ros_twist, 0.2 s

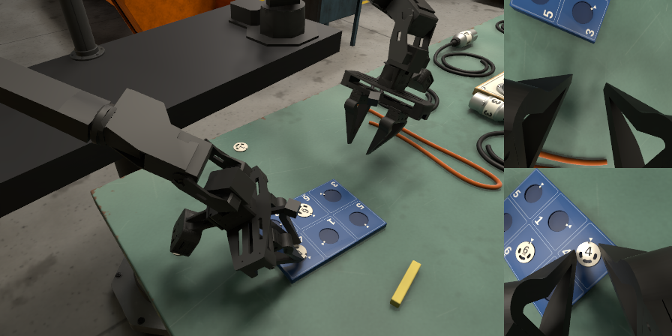R 592 -69 22, 37 45 -81, 76 -65 -1, 27. L 540 163 55, -3 -36 -93, -100 7 0, 38. Camera 786 -318 444, -56 51 -66, 68 73 -2

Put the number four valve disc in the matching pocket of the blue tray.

right_twist: {linear: {x: 0.000, y: 0.000, z: 0.000}, angular: {x: -0.01, y: -0.01, z: 0.01}}
right_gripper: {position: 0.038}
left_twist: {linear: {x: 0.000, y: 0.000, z: 0.000}, angular: {x: 0.00, y: 0.00, z: 0.00}}
left_gripper: {position: 0.038}
